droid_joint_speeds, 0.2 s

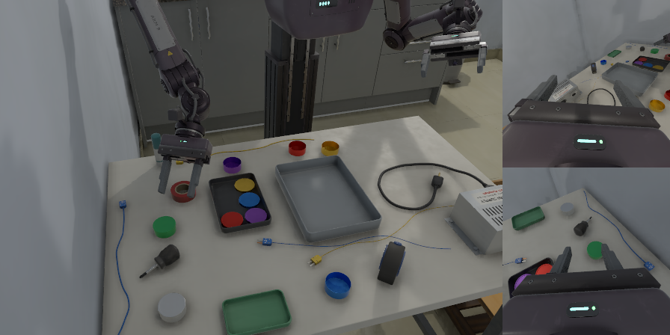R joints 57 103 -105 117 11 -41 -75, 419 -548 91, 68 -46 -58, -57 -82 -1, 57. L joints -17 24 22 138 -60 -8 -150, 443 139 266, 69 -69 -22, -72 -62 -30, 110. Torso joints 739. Base. Camera 1104 -640 686, -73 29 -62, 37 93 -1

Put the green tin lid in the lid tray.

[-0.07, -0.19, -0.03, -0.42, 0.04, 0.13, 0.12, 0.48, -0.01, 0.00, 0.01, 0.01, 0.00, 0.00, 0.00, 0.00, 0.000, 0.000, 0.000, 0.00]
